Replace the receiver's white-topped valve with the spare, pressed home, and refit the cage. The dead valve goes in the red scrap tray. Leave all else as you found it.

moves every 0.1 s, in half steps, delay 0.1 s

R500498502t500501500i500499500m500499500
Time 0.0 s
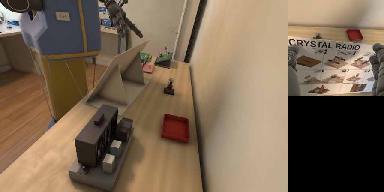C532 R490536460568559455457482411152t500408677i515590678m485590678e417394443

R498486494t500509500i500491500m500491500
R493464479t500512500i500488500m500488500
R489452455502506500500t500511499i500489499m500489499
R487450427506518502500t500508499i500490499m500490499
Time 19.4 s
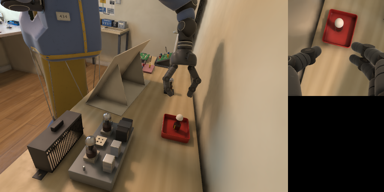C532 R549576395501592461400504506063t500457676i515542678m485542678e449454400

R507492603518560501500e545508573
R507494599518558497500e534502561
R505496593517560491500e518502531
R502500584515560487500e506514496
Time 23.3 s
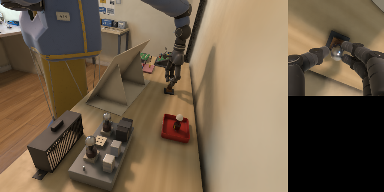C532 R551591450500600500480500598024t500475676i515520678m485522678e458472403

Rt500504500i500494500m500495500
Rt500501500i500499499m500499500
Rt500513495i500490495m500490496
Rt500525488i500481490m500481491
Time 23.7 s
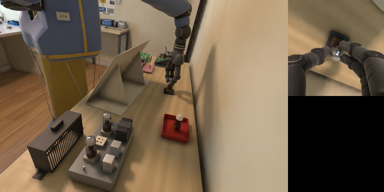C532 R551591450500600500480500598018t500477677i515516679m485519679e458472403

Rt500533482i500475487m500474487
Rt500532483i500476489m500474488
Rt500531484
hold
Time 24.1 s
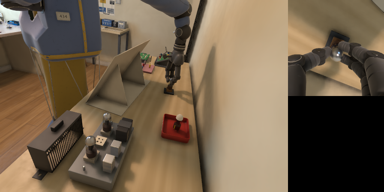C532 R551591450500600500480500598013t500480675i515514677m485518677e458472403

hold
R498476502
R496452500e490472501
R487442485500494500500e480460493
R476446466500486500500
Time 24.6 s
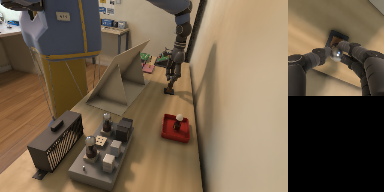C532 R551586450500600500480500598013t500480675i515514677m485518677e457468403

R460454441500478500500
R447462422500472500500
R440466412500468500500
R440468412500468502500e434464443
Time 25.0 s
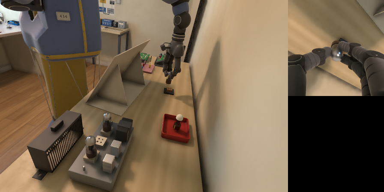C532 R544577438500600500465500594013t500480675i515514677m485518677e447460394

R442468412500466502500e435462451
R444468414500466502500e433464453
R442470414500468500500e433468455
R442472414500468500500e433470459
